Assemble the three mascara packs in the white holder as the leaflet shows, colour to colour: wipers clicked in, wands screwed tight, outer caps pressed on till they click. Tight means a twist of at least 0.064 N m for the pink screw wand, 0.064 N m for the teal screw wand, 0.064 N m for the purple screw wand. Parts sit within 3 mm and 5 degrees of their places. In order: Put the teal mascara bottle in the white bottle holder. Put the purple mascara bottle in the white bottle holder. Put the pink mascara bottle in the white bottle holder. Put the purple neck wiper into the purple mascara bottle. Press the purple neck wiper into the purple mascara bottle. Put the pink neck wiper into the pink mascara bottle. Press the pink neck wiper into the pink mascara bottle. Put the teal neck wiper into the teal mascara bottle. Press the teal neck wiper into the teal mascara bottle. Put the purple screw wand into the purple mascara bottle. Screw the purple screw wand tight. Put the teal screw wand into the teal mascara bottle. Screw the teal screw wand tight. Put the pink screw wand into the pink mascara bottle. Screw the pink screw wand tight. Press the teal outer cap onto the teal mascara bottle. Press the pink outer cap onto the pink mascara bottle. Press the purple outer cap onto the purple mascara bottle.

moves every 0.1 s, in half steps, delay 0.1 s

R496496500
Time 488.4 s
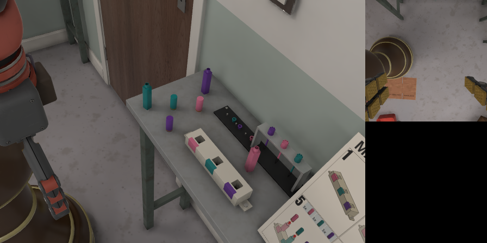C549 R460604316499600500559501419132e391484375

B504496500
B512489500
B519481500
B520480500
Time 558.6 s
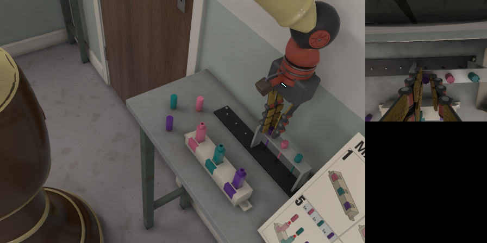C549 R565654382500600500554500416014e474531386

hold
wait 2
R498476500500490498500
R498454500500478498500
R498434500500470500500
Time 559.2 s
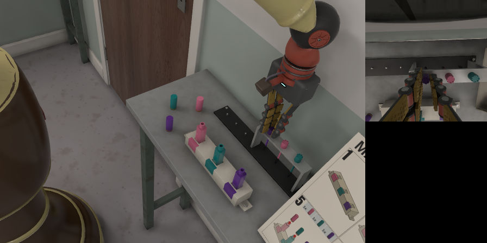C549 R565653382500600500556500417014e474531386

R496428500500464502500
R496424500500462500500
R496424500500462500500
R490428492500462500500
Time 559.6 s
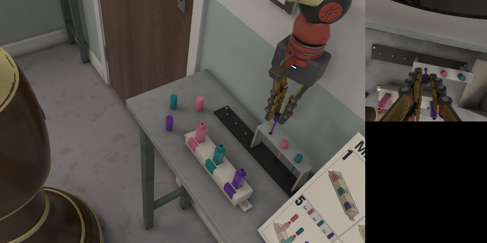C549 R565639382500600500575500433014e470524386

R484438480500464500500
R472456466500464500500
R462472454500462502500
R456488446500462502500
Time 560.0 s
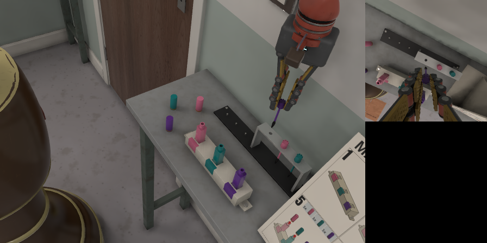C549 R562627378501600500590499456014e464517385

R456496442498462500500
R454500442498462500500
R454498444498464500500
R454498446500464500500
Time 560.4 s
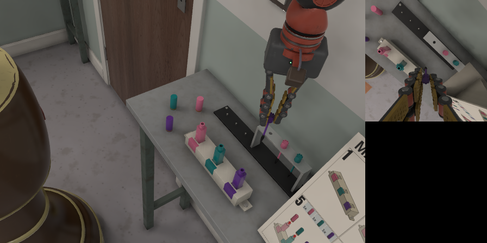C549 R553626366500600500598500483014e459512380

R456502446500464500500
R466512460500472500500
R478522476498484500500
R490518490498494502500
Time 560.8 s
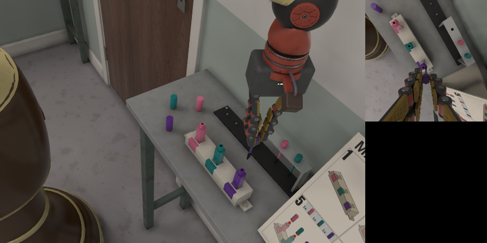C549 R545628356501600501600499507014e454509375

hold
R498494500
hold
hold
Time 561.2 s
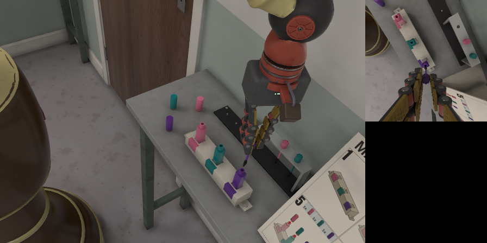C549 R544631354499600500600500510014e455510374

hold
R496506500
R496514500
R496518500
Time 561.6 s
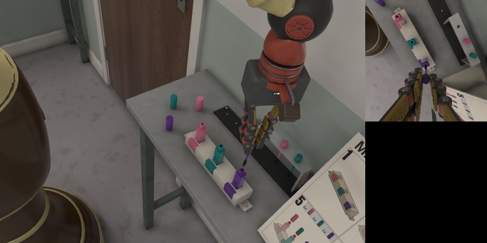C549 R544631354500600500600500509014e455510374

R498516500
R496522500
R496532500
R496542500
